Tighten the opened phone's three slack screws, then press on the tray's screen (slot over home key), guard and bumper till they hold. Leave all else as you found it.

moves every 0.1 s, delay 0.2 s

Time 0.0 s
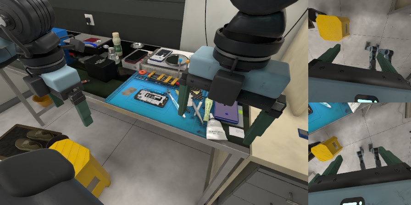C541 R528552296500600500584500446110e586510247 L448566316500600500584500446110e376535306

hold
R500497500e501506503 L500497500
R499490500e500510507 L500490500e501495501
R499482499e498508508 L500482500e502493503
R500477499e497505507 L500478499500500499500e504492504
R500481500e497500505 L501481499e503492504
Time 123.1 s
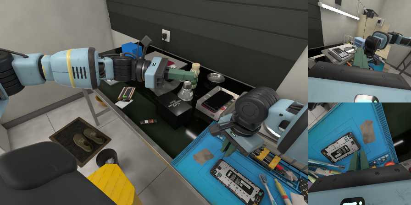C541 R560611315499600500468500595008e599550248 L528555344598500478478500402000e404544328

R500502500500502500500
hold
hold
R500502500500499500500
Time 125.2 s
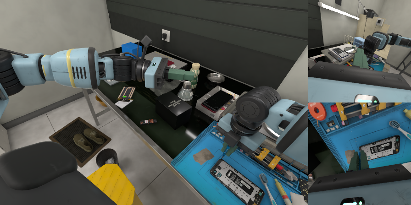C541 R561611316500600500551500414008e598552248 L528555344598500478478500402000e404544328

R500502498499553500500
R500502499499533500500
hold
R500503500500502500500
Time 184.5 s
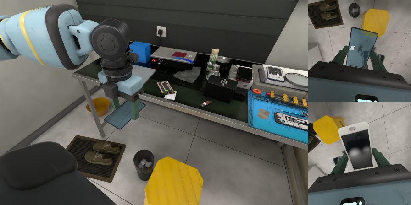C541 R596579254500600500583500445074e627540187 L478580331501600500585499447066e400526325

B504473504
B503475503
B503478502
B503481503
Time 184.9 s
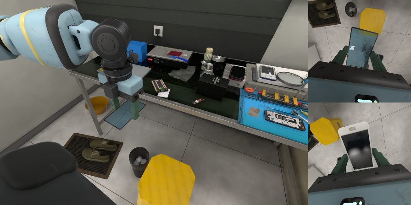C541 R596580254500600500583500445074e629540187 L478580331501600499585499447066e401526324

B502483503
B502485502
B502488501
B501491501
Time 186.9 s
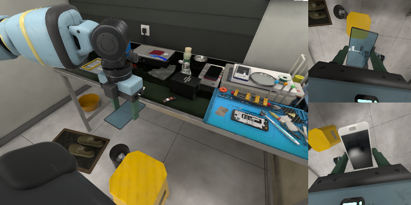C541 R596580254500600500583500445074e629540187 L478580331501600499585499447066e401526324

B519472504
B516475504
B513479503
B510483502
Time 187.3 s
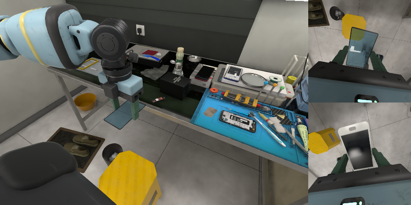C541 R596580254500600500584500445074e627540187 L478580331501600499585499447066e399525324

B507488502
B504494501
B504498500
B512496500
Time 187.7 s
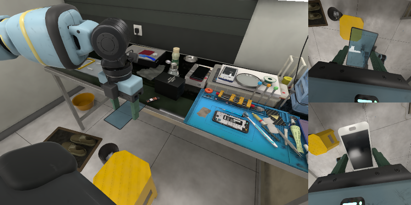C541 R596580254500600500584500445074e628540187 L478580331501600500585499447066e401525324

B525491499
B538486498
L504501502500501501500 B547482498
L502501501 B553480498
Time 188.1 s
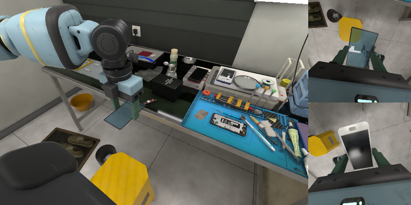C541 R596579254501600500583500445074e628540186 L478580331501600500585499447066e400526324

B556479498
B555480498
B551481498
L499500500 B544484498
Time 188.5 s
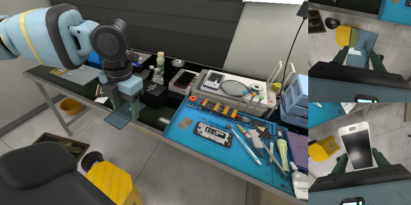C541 R596579254500600500583500445074e626540185 L478580331501600500584499446066e399525322

B534487499
B522492499
B509497500
hold
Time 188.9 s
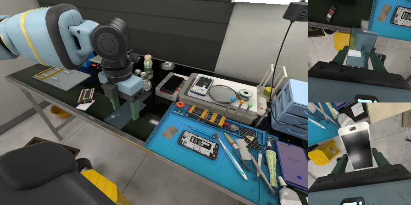C541 R595580254500600500584500445074e628540186 L478580331500600500584500446066e401525324

hold
hold
hold
hold
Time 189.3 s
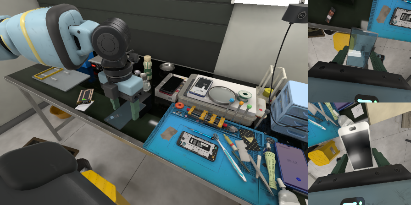C541 R596579254500600500583500445074e629540187 L478580331501600500584499446066e402526325

hold
hold
R492502507500507500500
R483505515500514500500
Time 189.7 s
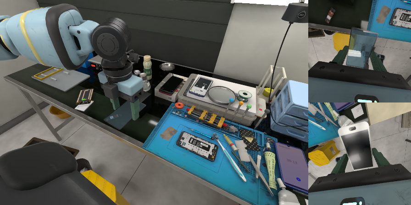C541 R596579254500600500583500445074e629540187 L478580331500600500584499446066e401526324

R473508523500521500500
R466510528500528500500
R464511531500531500500
R463511531500531500500e488499545
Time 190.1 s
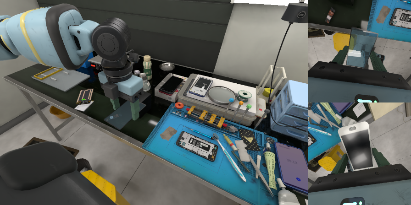C541 R585583263500600500562500422074e627541201 L478580331500600500584500446066e401525324

R463511531500531500500e485498544
R464511531500531500500
R464514530500531500500
R465516530501530500500
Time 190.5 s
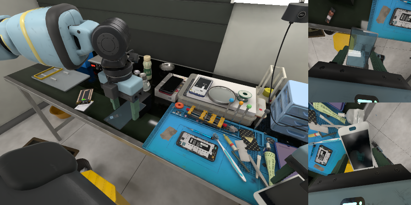C541 R569588277501600499519499402074e620541222 L478580331500600500584500446066e401525324

R466518529501525500500
R466519528501520500500
R467522528501518501500e473509531
R468524528500517501500e472509529
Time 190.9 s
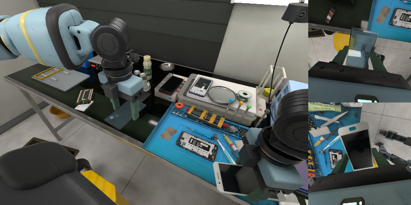C541 R553596290501600499480500402074e609545239 L478580331500600500584500446066e401525324

R468525527500517500500
R470524526501516500500
R478517519501512500500
R485511512501506500500e483522509
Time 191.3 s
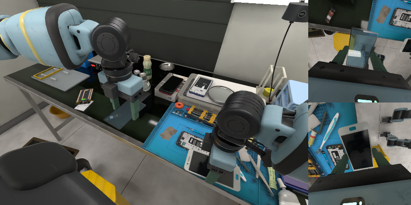C541 R539606302500600499456499410074e595550251 L478579331500600500584500446066e401525324

R489507510501504500500e481550502
R495506505500504500500e485547498
Re494521497
hold
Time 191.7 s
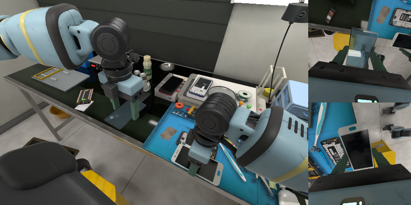C541 R534610306500600499449499414074e589561253 L478580331500600500584500446066e401526324

hold
hold
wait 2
R502501506
R504502513
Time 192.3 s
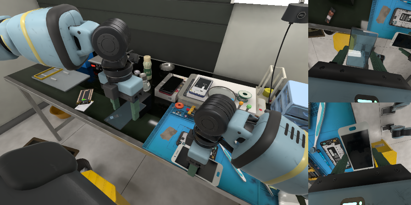C541 R534611306500600499448500415074e587567253 L478580331500600500584499446066e401526324

R506503520500499500500
R508503524
R509504526500499500500
R509504527501498500500
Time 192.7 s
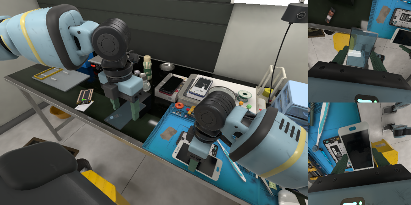C541 R536612312500600499448500414074e585566254 L478580331500600500584500446066e401526324

R508504527
R508505525500499500500
R507508522500499499500
R506512517
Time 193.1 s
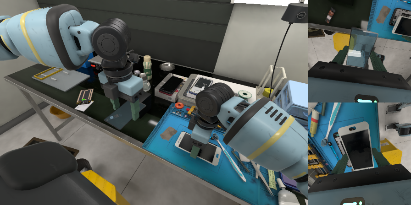C541 R539613324500600499450499413074e578564258 L478580331500600500584500446066e401526324

R503514509
R501513502
R500508500
hold
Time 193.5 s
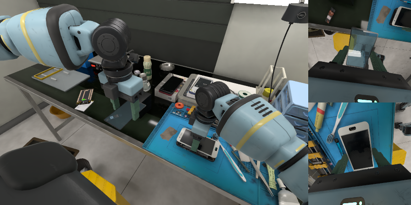C541 R542619331501600499451499413074e571564261 L478580331500600500584500446066e401526324

hold
hold
hold
R500501500500499501500
R500502500
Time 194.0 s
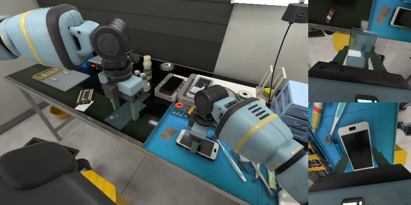C541 R542620331501600499451500413074e571565260 L478580331500600500584499446066e401526324

R500503500
R500504500
R500504500
R500504500
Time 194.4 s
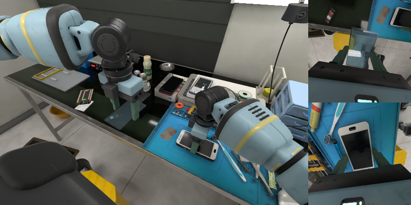C541 R542622331500600499452499412074e571566260 L478580331500600500584499446066e401526324

R500504500e501499500
R500500500
hold
hold
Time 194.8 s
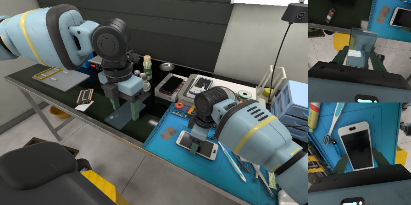C541 R542622331500600500452500412074e571565260 L478580331500600500584500446066e401525325

hold
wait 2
R500500500500500500507
hold
R500500499
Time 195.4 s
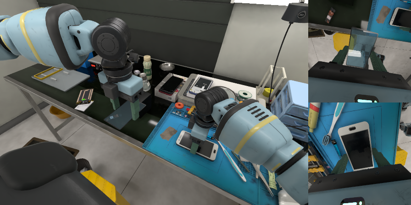C541 R542622331500600499452500412079e572565260 L478580331500600500584499446066e401525324

hold
R500500500
R500498500
R500495500
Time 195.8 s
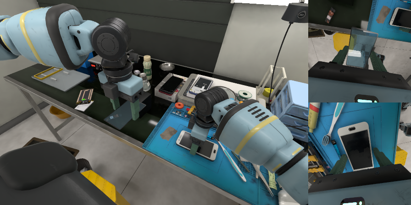C541 R542622331500600499452500412081e572565260 L478580331500600500584499446066e401525324

R500495500
R500496500
hold
hold
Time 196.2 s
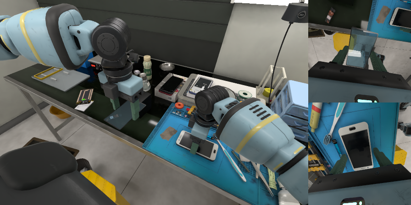C541 R542621331500600499452500412081e572565260 L478580331500600500584499446066e401525324

R500500500500500500460
R500500500500500500460
R500500500500500500462
hold
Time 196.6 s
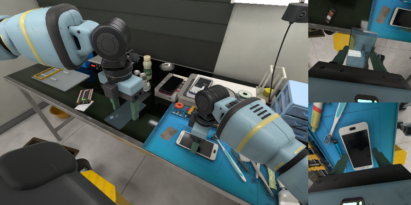C541 R542620331500600499452500412069e572564260 L478580331500600500584499446066e401525324

hold
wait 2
R500502500
R500505499
R500506499
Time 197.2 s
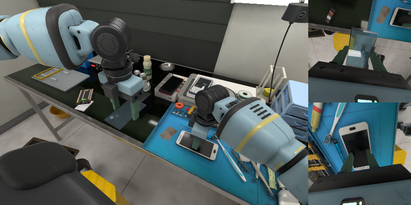C541 R542620331500600499452500412039e572564260 L478580331500600500584499446066e401525324

R500506500
R500506500
R500508500
R500510500
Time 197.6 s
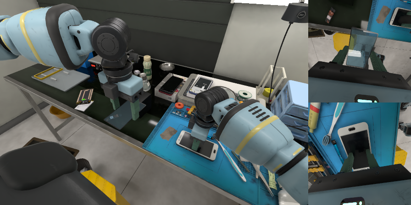C541 R542622331500600500452500412039e572565260 L478580331500600500584500446066e401526325

R500513500
R500515500
R500500501
R500500500
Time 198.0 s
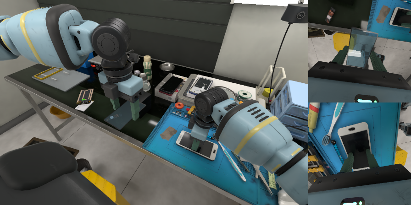C541 R542622331500600500452500412039e572566261 L478580331501600500584500446066e402526325

hold
hold
hold
hold
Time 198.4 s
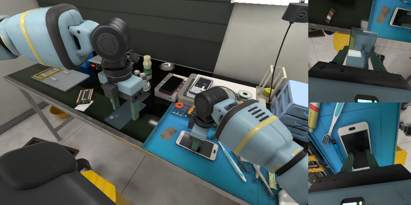C541 R542622330500600500452500412039e572566260 L478580331500600500584499446066e401525324

R500491500
R500480500
R500469500
R500466499
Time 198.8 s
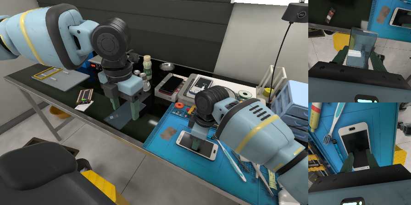C541 R542618330500600500452500412039e573564260 L478580331500600500584499446066e401525324

R500478500
R500493500
hold
hold
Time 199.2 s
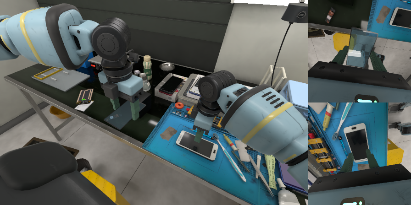C541 R542608330500600500452500412039e574560261 L478580331500600500584499446066e401525324

R505494493500496500500 L506502498500505500500
R511486485500492500500e522494492 L512504495500512500500
R518478477500487500500 L519506493500518500500
R522472471500483500500 L524508491500522500500
R524472467500482500500 L526509490500524500500
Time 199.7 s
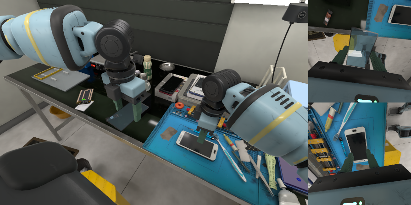C541 R544605327500600500457500410039e579559259 L481581330500600500579499439066e404525326

R524474466499482500500e538486476 L526509490500525500500
R525478464499480500500e538479474 L526509491500525500500
R527482463499478500500e538475470 L526509491500525499500e528498507
R528487461499478501500e536482466 L526509490500525499500e528499506
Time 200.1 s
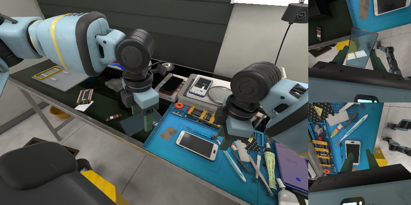C541 R554594313500600500482500402039e595554250 L492585326500600500552500415066e415525330

R529490460499477501500 L526510490500525500500e530500505
R530493460499477500500 L526512491500524500500
R529493459499477500500 L526514491500523500500
R529493459500477500500 L526516490500521499500
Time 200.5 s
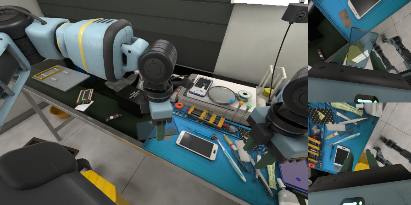C541 R568587294500600500521500402039e614547231 L505589321500600500511500401066e431525333

R530493459500477500500 L527519490500518499500
R530493460499477500500 L527522490500516500500
R529493460499477500500e516495453 L526524490500516500500
R529493460500477500500 L526524490500516500500
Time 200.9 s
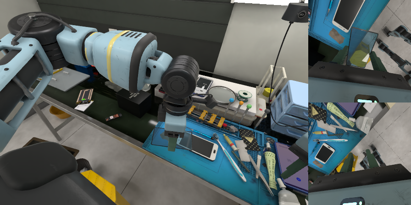C541 R579584278500600501549500413039e622547217 L515596318500600500483500401066e441528334

R528493461500478500500 L526523491500516499500e529512497
R523495468499482500500 L521520492500513499500e525509496
R516496477499487500500 L515514495500509500500
R508498489499493500500 L508507498500505500500
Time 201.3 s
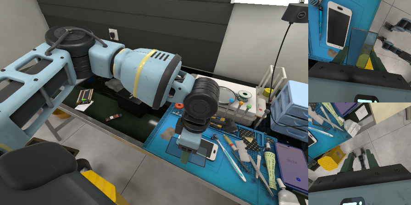C541 R592581260500600501576500435039e628546195 L527607313500600499459499409066e455534334

R503500497
hold
hold
hold
